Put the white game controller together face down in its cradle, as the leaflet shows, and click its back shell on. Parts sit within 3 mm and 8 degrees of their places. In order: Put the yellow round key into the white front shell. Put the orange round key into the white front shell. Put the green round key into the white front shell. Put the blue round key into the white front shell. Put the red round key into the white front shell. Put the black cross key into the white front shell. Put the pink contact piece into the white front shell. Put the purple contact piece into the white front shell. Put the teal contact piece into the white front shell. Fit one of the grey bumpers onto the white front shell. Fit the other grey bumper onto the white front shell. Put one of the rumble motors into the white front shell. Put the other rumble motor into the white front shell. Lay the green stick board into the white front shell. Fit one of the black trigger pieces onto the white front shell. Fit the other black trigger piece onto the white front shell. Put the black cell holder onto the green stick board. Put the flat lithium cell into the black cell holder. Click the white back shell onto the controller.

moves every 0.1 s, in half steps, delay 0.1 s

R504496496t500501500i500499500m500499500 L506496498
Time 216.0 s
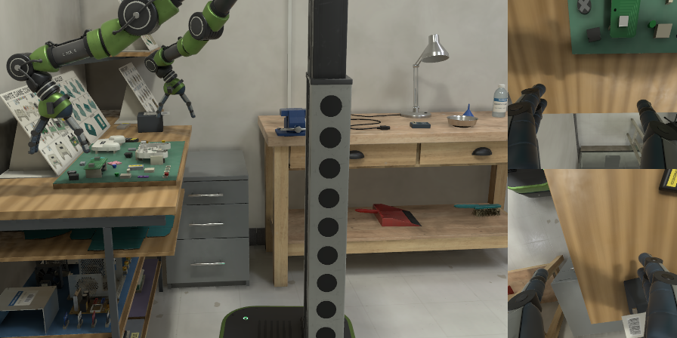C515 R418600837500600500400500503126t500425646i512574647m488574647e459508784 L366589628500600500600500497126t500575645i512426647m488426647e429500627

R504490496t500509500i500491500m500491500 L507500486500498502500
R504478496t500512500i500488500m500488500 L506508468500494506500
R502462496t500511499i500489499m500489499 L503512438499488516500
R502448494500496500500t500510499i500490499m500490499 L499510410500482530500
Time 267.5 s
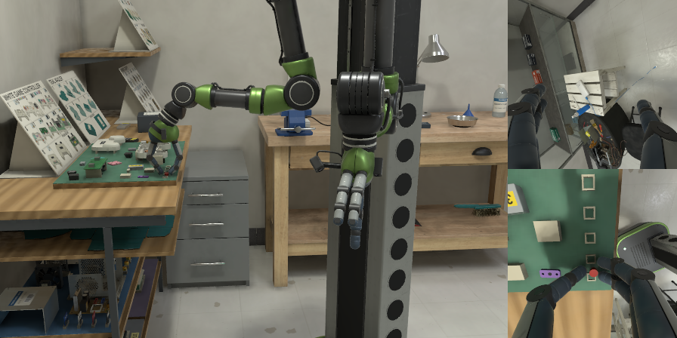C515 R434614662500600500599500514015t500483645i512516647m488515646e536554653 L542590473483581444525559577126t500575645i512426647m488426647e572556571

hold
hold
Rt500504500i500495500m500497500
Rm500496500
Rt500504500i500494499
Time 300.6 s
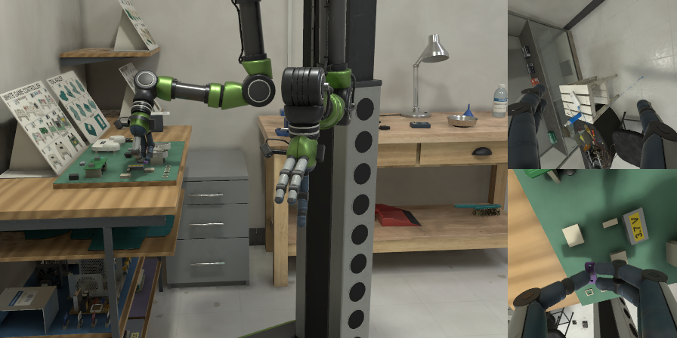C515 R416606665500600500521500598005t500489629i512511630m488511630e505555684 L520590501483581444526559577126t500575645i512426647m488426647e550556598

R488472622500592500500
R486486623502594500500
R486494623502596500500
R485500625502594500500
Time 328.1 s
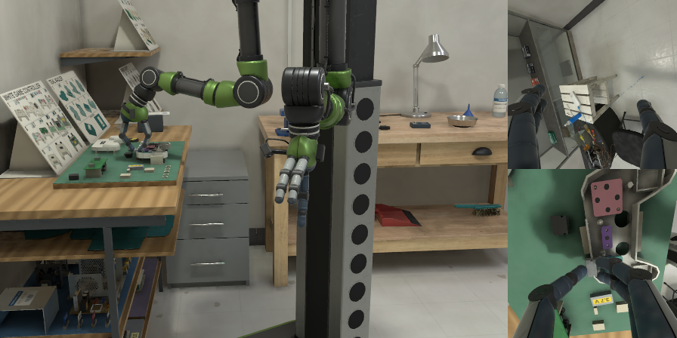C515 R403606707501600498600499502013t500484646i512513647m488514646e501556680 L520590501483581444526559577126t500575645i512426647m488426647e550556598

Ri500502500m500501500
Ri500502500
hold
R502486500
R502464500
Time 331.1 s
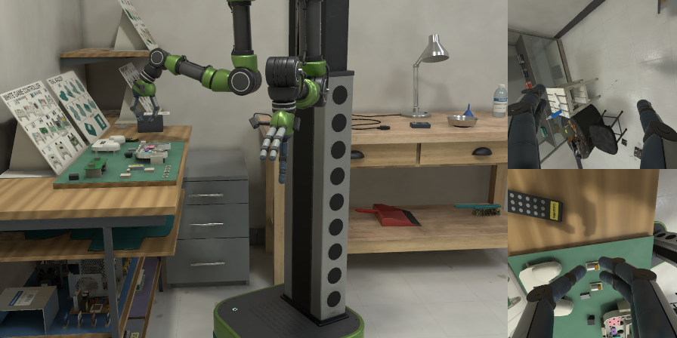C515 R396595786501600498600499502018t500482646i512517647m488517646e493556759 L514590580483581443526559576126t500575645i512426647m488426647e544556677

B490478500
B494488500
hold
hold
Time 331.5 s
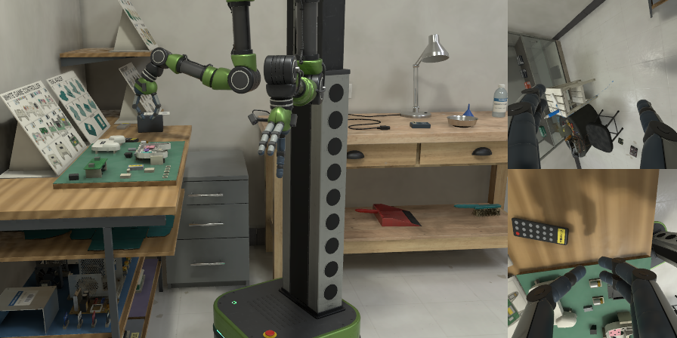C515 R396595797501600498600499502018t500482646i512517647m488517646e493556770 L513590591483581443526559576126t500575645i512426647m488426647e543556688

hold
hold
hold
hold
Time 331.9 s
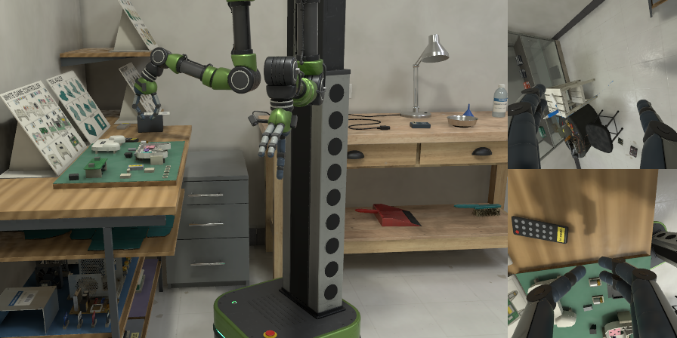C515 R396594796501600498600499502018t500482646i512517647m488517646e493556770 L513591589483581444526559577126t500575645i512426647m488426647e543556688

R499496484500490500500t500498500i500502500m500502501
R496494462500476500500m500502501
R490492431500450500500m500502500
R487494411500428500500
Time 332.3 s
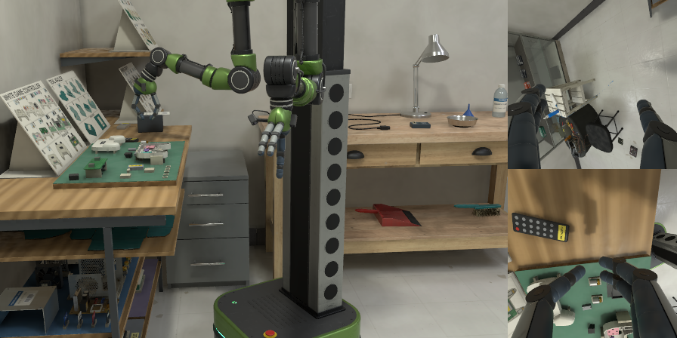C515 R395594794501600498600499507020t500481646i512518647m488518647e493556770 L513590590483581444526559577126t500575645i512426647m488426647e543556688

R483496399500406502500
R481498395500392502500
R479502395500384502500
R481506395500380502500
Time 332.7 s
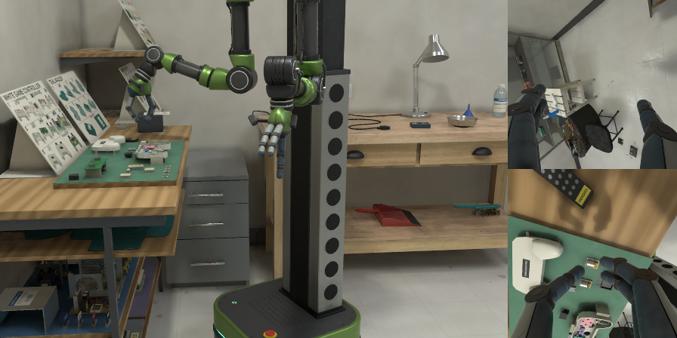C515 R392594777501600500581499559022t500480646i512519647m488519647e488556772 L513590590483581444526559577126t500575645i512426647m488426647e543556688

R481518395498380502500
R483530399498382500500
R486552413498392500500
R490568431498404500500
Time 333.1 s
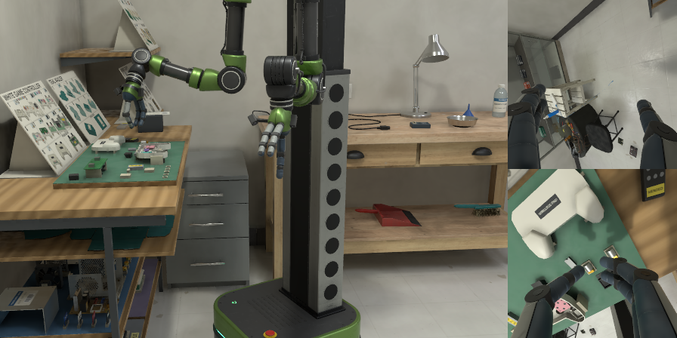C515 R390596761500600501534499594022t500480646i512519647m488519647e480556773 L513590590483581444526559577126t500575645i512426647m488426647e543556688

R494572456496430500500
R499562478496454500500
R500540492
hold
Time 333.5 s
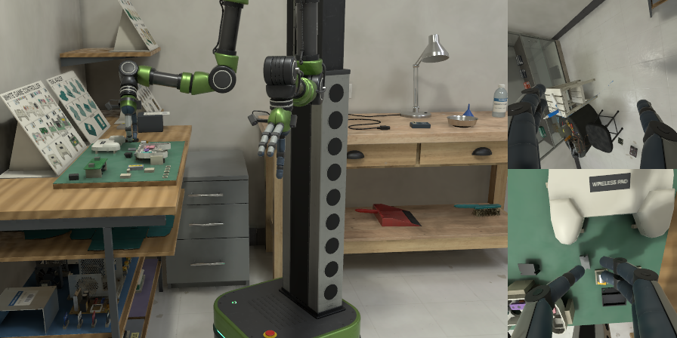C515 R388607752500600501489499599022t500480646i512519647m488519647e472556772 L513590590483581444526559577126t500575645i512426647m488426647e543556688

hold
hold
hold
hold
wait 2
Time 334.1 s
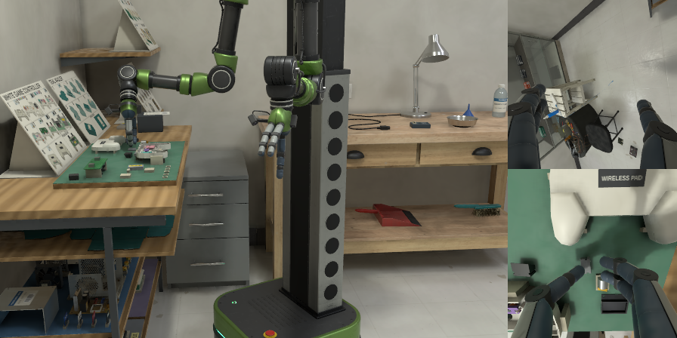C515 R388610752500600500485500599022t500480646i512519647m488519647e472555772 L513590590483581444526559577126t500575645i512426647m488426647e543556688

hold
R504496492500502500500t500499500i500501500
R507494484500506500500
R507504482
R507516488500504502500
R504526494
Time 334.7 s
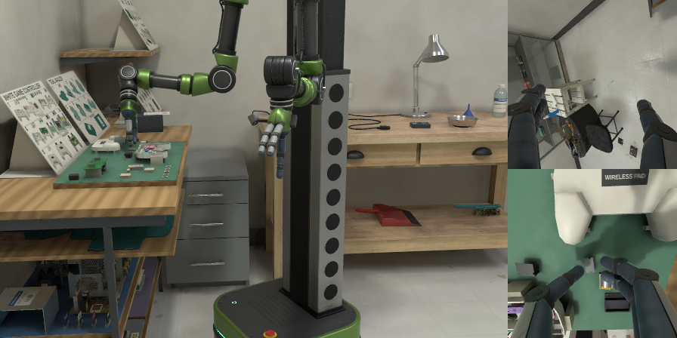C515 R389610750500600500488500599023t500479646i512520647m488519647e472556772 L513590590483581444526559577126t500575645i512426647m488426647e543556688

R502526500
R502518500
hold
hold
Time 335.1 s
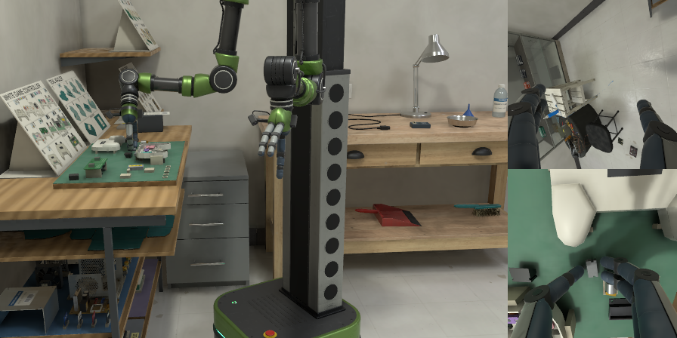C515 R389614749500600500488500599023t500479646i512520647m488519647e473556772 L513590590483581444526559577126t500575645i512426647m488426647e543556688

hold
Rt500500499
hold
Rt500506500i500494500m500495500
Rt500505500
Rt500505500i500494500m500495500
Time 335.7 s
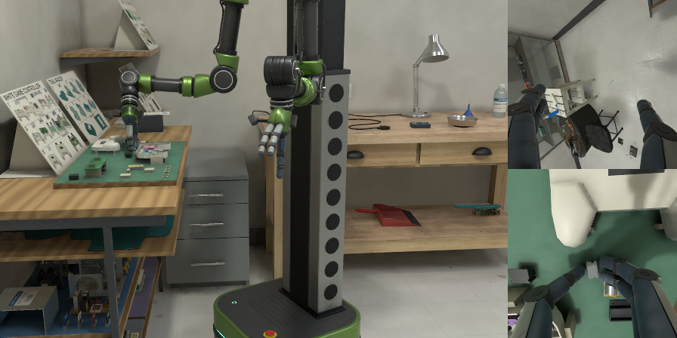C515 R389614749500600500488500599018t500482646i512517647m488517647e473556772 L513590590483581444526559577126t500575645i512426647m488426647e543556688

Rt500505500i500494500m500495500
Rt500501500i500494500m500495500
Rt500502499i500497499m500498499
Rt500504498i500496498m500497498
Rt500506498i500497498
